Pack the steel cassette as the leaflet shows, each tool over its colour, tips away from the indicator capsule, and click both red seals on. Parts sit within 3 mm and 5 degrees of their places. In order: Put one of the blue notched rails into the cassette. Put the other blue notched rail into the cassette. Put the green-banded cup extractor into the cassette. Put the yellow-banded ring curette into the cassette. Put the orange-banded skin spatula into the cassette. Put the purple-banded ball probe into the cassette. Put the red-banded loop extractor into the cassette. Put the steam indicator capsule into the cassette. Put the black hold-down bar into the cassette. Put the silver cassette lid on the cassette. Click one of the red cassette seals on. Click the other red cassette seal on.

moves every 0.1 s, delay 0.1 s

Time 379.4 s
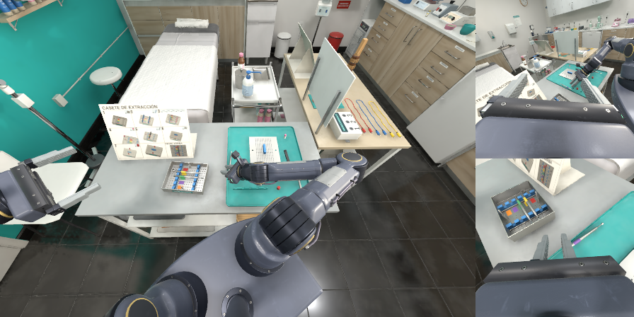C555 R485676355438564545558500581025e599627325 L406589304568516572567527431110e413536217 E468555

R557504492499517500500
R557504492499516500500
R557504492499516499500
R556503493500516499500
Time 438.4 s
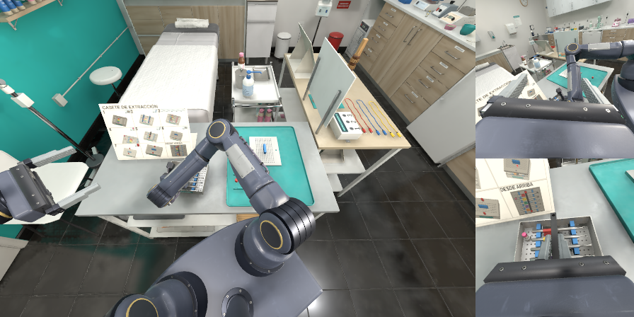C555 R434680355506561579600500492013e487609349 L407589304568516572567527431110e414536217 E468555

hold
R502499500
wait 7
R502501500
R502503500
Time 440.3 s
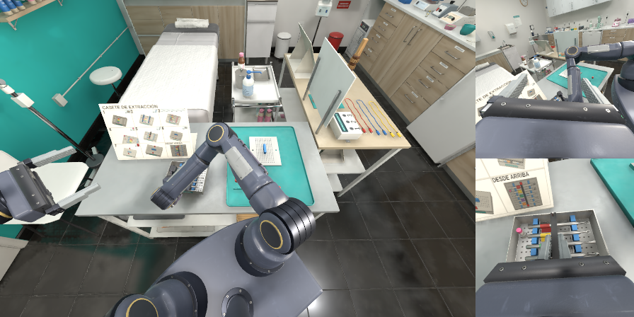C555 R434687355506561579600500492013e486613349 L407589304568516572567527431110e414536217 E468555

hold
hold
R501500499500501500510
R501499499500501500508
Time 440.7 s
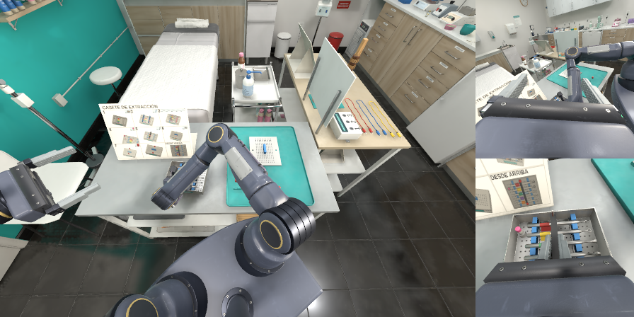C555 R434688355506561579600500492013e486614349 L407589304568516572567527431110e414535217 E468555

R501499500500500500500
R502499500
hold
hold
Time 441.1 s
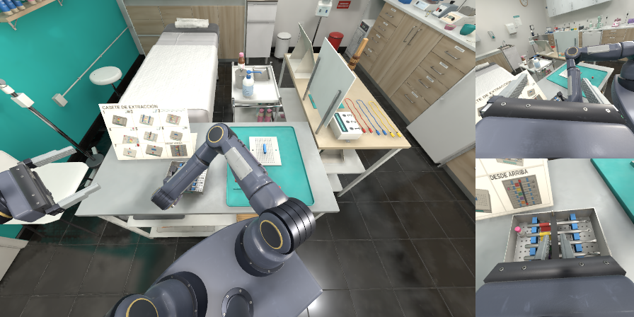C555 R434688355507562579600500492021e486614349 L407589304568516572567527431110e414536217 E468555

R501498500
R501489500
R502479500
R507470501498500500500
R516467504494500500500
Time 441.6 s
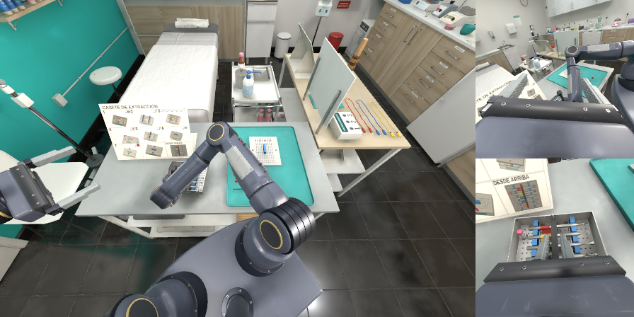C555 R434684356507561579600500492021e487611349 L407589304568516572567527431110e414535217 E468555

R530475509490499501500
R542488513487499502509
R549498515484499501500e568489521
R552503516483499501500
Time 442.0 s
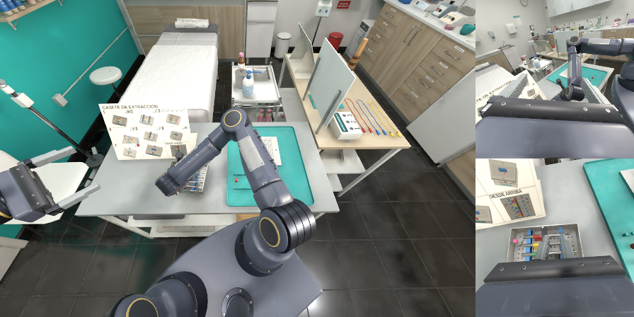C555 R445675359505571571600500493021e502601356 L407589304568515572567527431110e414536217 E468555

R553505516483499501500
R552505515484499501500
R551505515486499501500e568491496
R551505516489499501500e564493491
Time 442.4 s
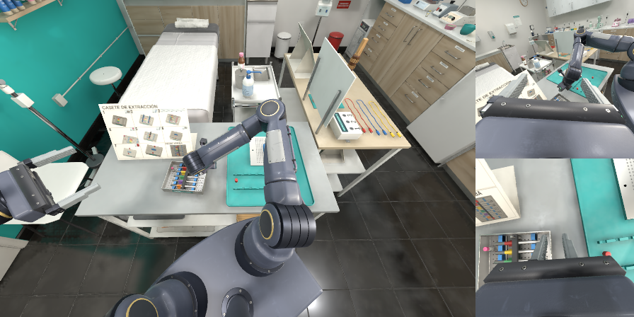C555 R466676365503585552600500495030e532597360 L407589304568516572567527431110e414536217 E468555

R552504517493499500500e560492487
R551503517497499500500e553492484
R552503519501499500500e548491481
R553502520505499500500e545490478
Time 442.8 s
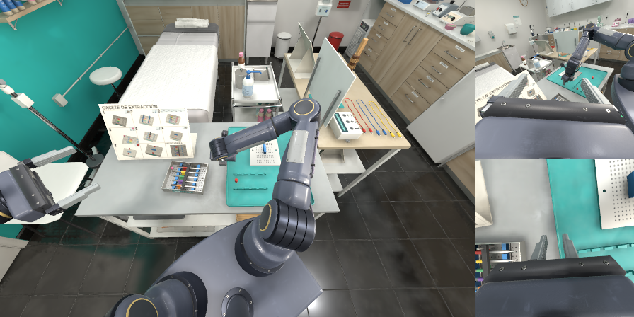C555 R486678372502591542600500496030e556594355 L407589304568516572567527431110e414536217 E468555

R552502521510499500500e541491477
R552501521514499499500e539494476
R552501522516499499500e538498475
R552500522517499499500e538503473
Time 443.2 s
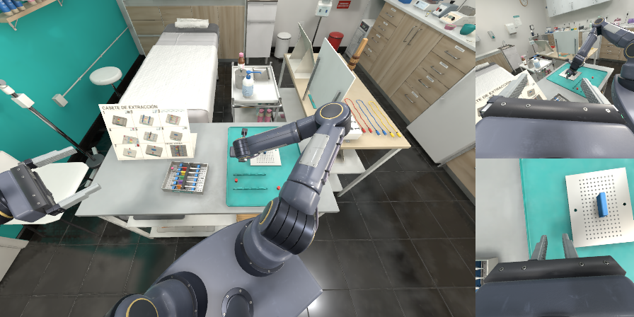C555 R507680381501585553600500498030e574590346 L407589304568516572567527431110e413536217 E468555

R550500521517498500500e537507471
R549500520516499500500e536510470
R541499517514499500500
R532499513511499500500
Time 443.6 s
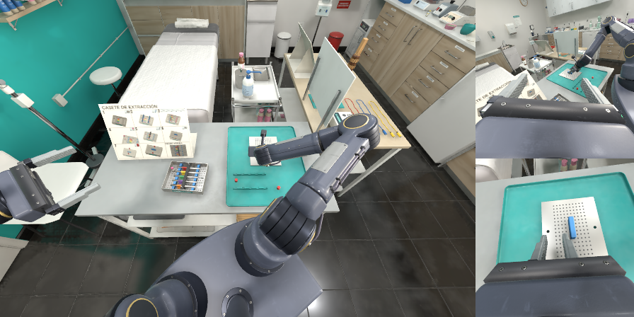C555 R528680391500571571600500500030e589592334 L406588304568516572567527431110e413536217 E468555

R519499508507499500500
R511499504504500500500
hold
hold
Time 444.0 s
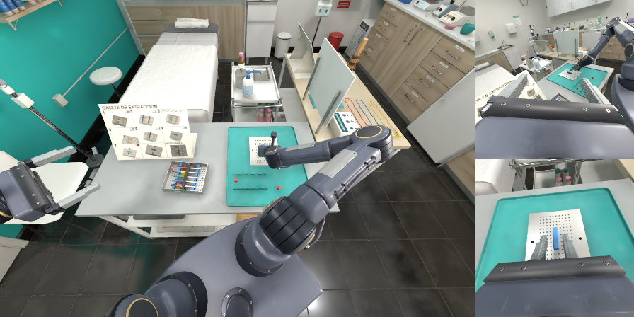C555 R537680395499563578600500501030e596595328 L406588304568516572567527431110e413536217 E468555

R500499499501500500500
hold
hold
hold
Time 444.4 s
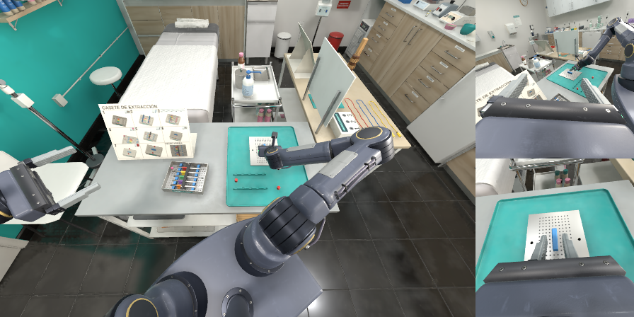C555 R537680395499562579600500501030e596596328 L406589304568516572567527431110e413536217 E468555

hold
R499499498
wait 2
R499499499
hold
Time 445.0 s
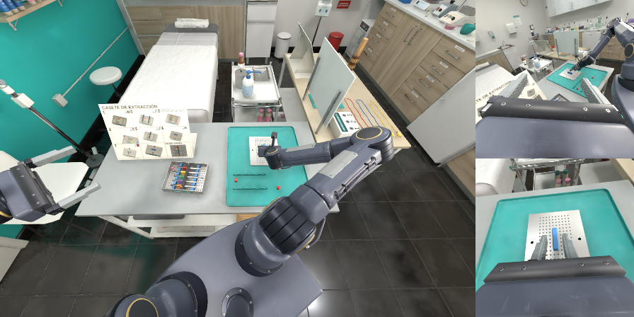C555 R537680395499562579600500501030e596596328 L406588304568516572567527431110e413536217 E468555

R500499499
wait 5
R500502504
R500506508
R500510511
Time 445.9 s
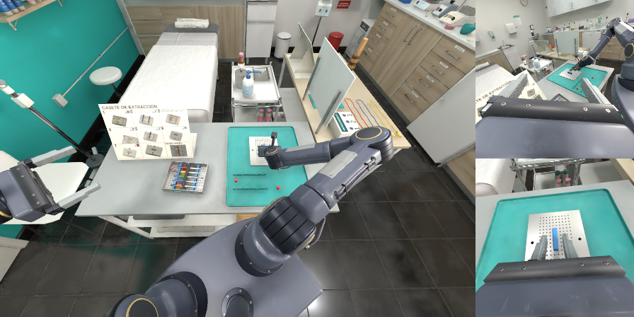C555 R537680396499562579600500501030e596596328 L406588304568516572567527431110e413536217 E468555

R500513512
R500514510
R500515507
R500514503
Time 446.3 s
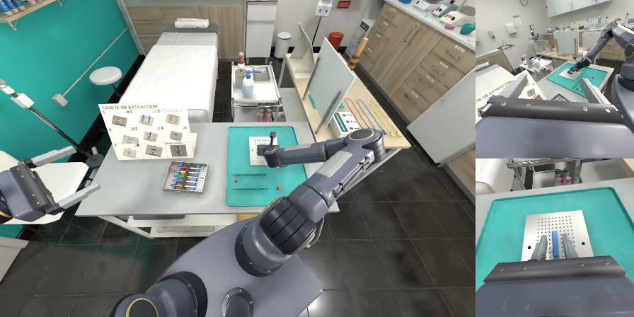C555 R537685400499562579600500501030e595602331 L406589304568516572567527431110e413536217 E468555

R500513500
R500509499
R500504499
R500501499
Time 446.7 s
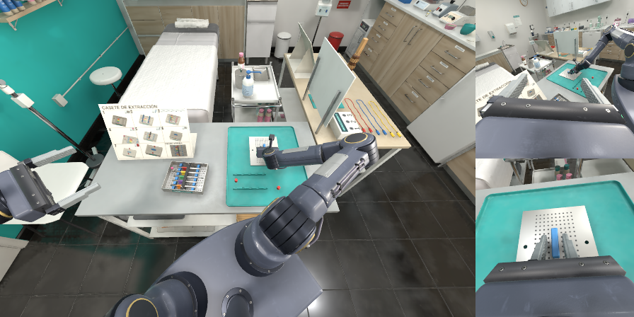C555 R537691401499562579600500501030e595607332 L406588304568516572567527431110e413536217 E468555

hold
hold
R500499499500500500470
hold
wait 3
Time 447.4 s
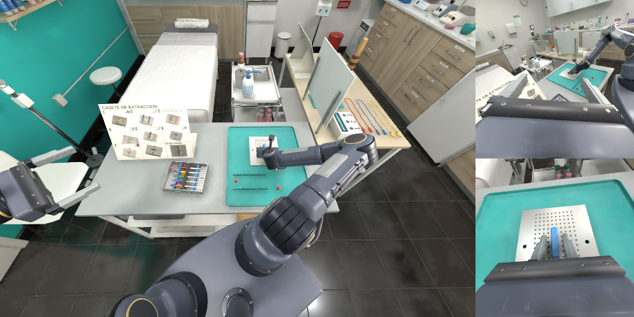C555 R537691401499562579600500501030e595607332 L406588304568516572567527431110e413536217 E468555

hold
hold
hold
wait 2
R500488499
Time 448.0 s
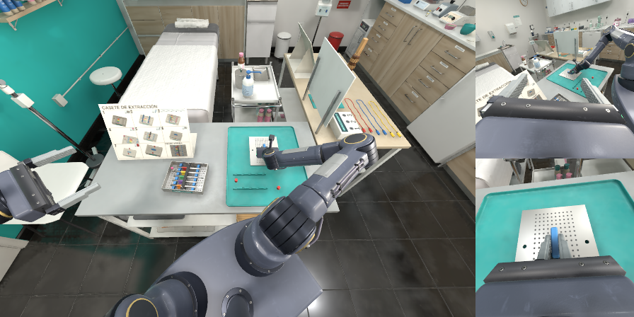C555 R537691401499562579600500501014e595607332 L406588304568516572567527431110e413536217 E468555

R499475499
R492462496501497500500
R482459492501493500500
R468465487501487500500
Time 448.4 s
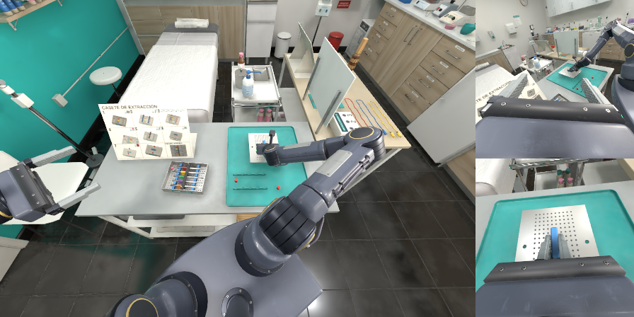C555 R535681400497562579600500504014e594599331 L406588304568516572567527431110e413536217 E468555

R456477482500483500500
R449488478500480500500
R447494478500479500500
R448498478500479500500
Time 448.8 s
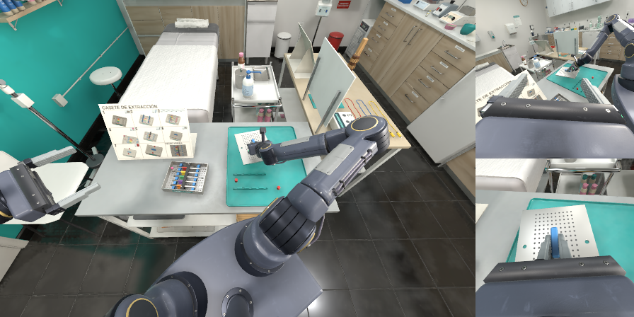C555 R517673393479562576596500527014e591590332 L406588304568516572567527431110e414536217 E468555

R448498477500479500500
R448498476500479500500
R448498476501479500500
R448499476501480500500
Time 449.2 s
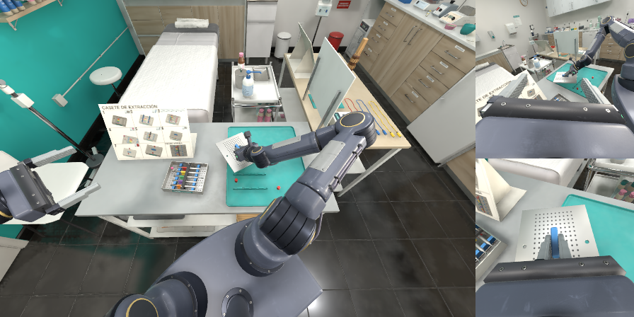C555 R496673384457562566584500555014e585591338 L406588304568516572567527431110e413536217 E468555

R450499477500480500500
R448498476500479500500
R451498477500480500500
R450498475500480501500
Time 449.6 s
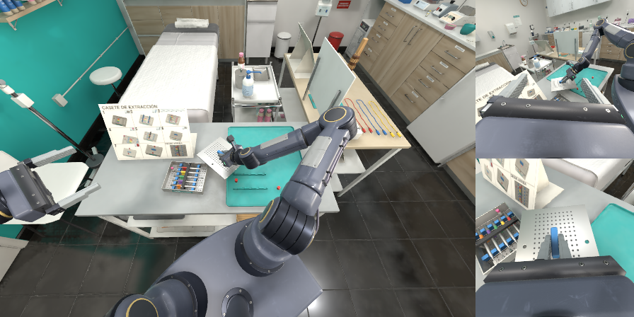C555 R475673375440562551565499576014e576593345 L407588304568516572567527431110e414536217 E468555

R451498476500480501500
R451498476500480500500
R450499475500479500500
R451499475500479500500
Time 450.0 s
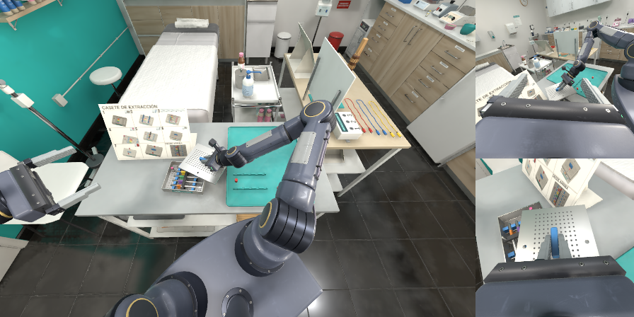C555 R455673365428562532541499591014e563593352 L407588304568516572567527431110e414536217 E468555

R452500475500480500500
R457504477500482500500
R464510480500484500500
R478513488500490500500
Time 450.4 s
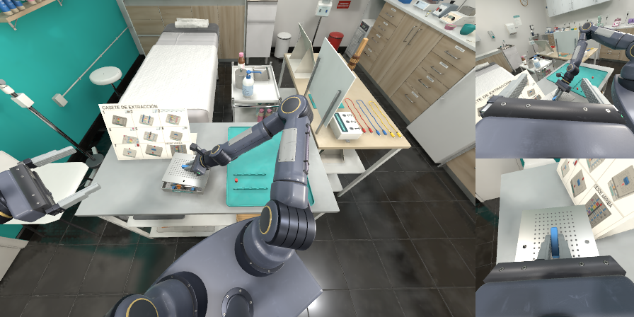C555 R436675356422562511514500599014e546592357 L407589304568516572567527431110e414536217 E468555

R491513495
R499509498
R501504499
hold
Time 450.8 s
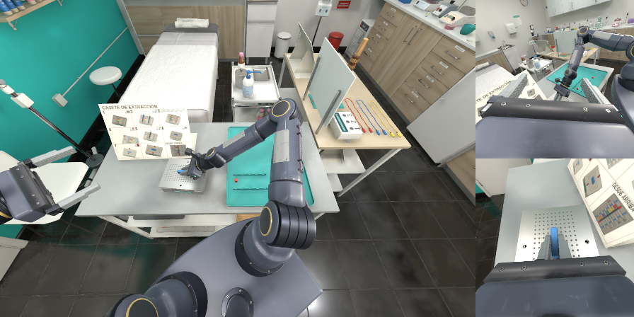C555 R431679353422562506508500600014e540597359 L407588304568516572567527431110e414535217 E468555

hold
R501499500
hold
hold
hold
hold
R501499499
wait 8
R501499499500499501500
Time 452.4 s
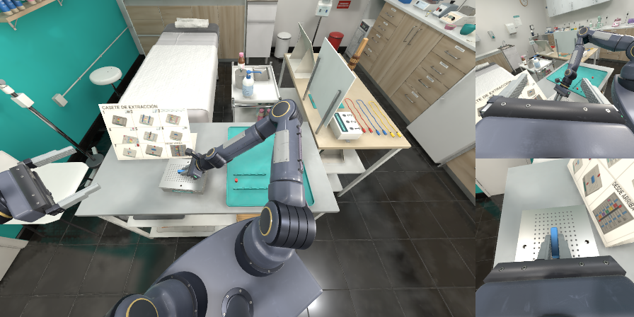C555 R431680353422562507508500600014e540597360 L407589304568516572567527431110e414535217 E468555

R501501500
R501504500
R501507499
R501508499
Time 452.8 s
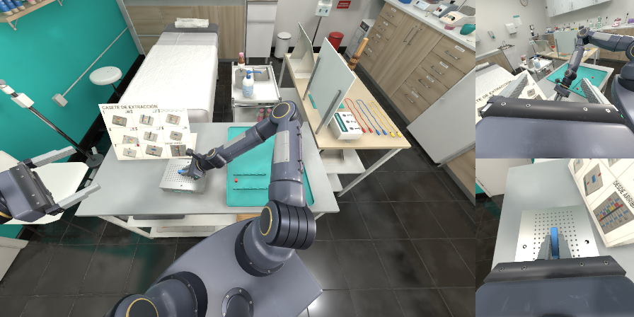C555 R431681354421561506507500600014e541599360 L407589304568516572567527431110e414535217 E468555

R501508499
R501505499
R501504499
hold
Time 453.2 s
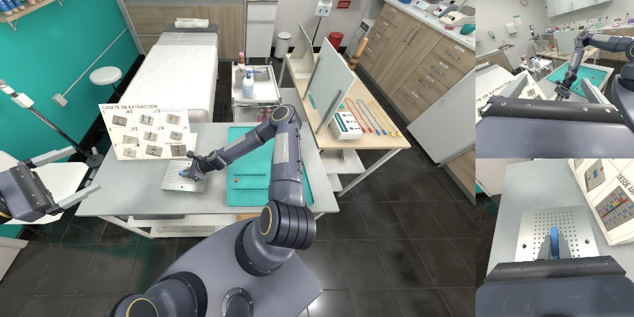C555 R432684354421561506508500600014e541603360 L407589304568516572567527431110e414535217 E468555

hold
R501500499500500500512
hold
hold
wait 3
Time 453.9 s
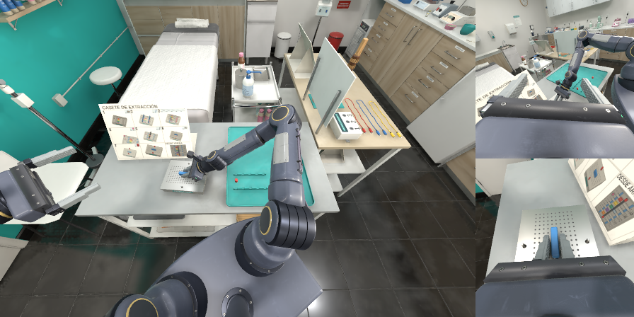C555 R432685353421561506508500600026e541603360 L407589304568516572567527431110e414536217 E468555

R500494500
R501483499500500499500
R510477498500499495500
R525478497499498489500
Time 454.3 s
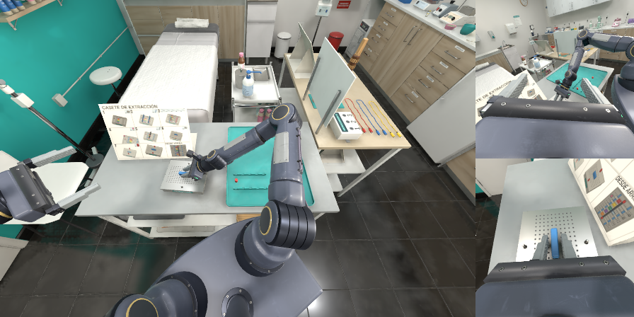C555 R432682354422562506508500600026e541600360 L407589304568516572567527431110e414536217 E468555

R537485497499499483500
R543494497499499480500
R545502496498499480506
R547506497498498480500
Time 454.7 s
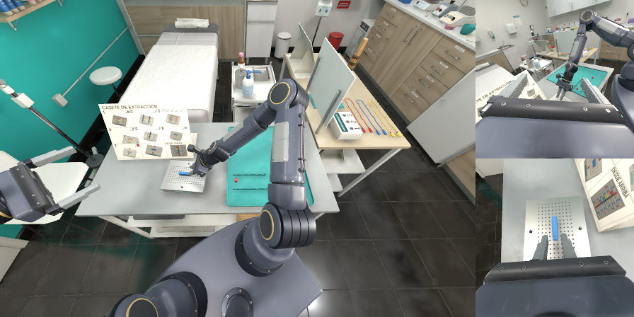C555 R444676353436576504506499600026e533572351 L407588304568516572567527431110e414536217 E468555

R551507497499498482500
R556508497500498486500
R556508496499498493500
R552508496499498502500
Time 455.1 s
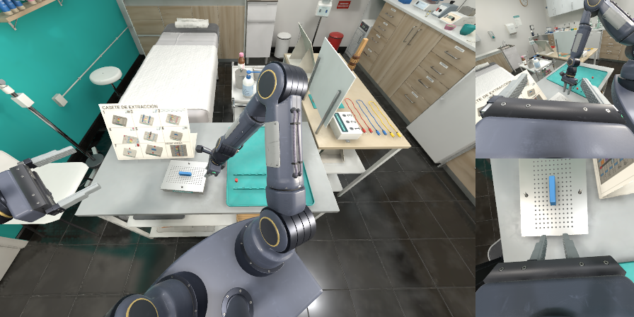C555 R465679352455589502503500600032e526557340 L407589304568516572567527431110e414536217 E468555

R544506497500498509500
R538504497500498512500e577527505
R531502497500498514500e572529498
R529502497500499516500e570532491
